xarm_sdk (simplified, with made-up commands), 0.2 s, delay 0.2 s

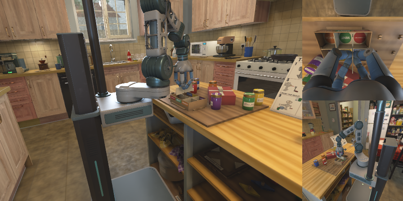R 407 12 118, 7 1 -100, 68 73 5, 5, tips 0 -12 157, 12 0 156, 0 12 156, -12 0 156. Base. Camera -132 -802 365, 34 88 -32, 92 -38 -6
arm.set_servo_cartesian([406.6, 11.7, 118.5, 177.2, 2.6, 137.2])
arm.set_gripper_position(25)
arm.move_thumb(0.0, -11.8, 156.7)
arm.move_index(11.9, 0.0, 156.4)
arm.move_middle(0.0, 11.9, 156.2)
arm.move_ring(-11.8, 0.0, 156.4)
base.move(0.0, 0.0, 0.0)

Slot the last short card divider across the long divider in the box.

arm.set_servo_cartesian([406.5, 11.6, 106.5, 177.4, 3.0, 137.2])
arm.set_gripper_position(0)
arm.move_thumb(0.0, -1.3, 151.4)
arm.move_index(-4.6, 0.0, 147.2)
arm.move_middle(0.0, -3.7, 147.9)
arm.move_ring(4.6, 0.0, 147.2)
base.move(0.1, 0.0, 0.0)
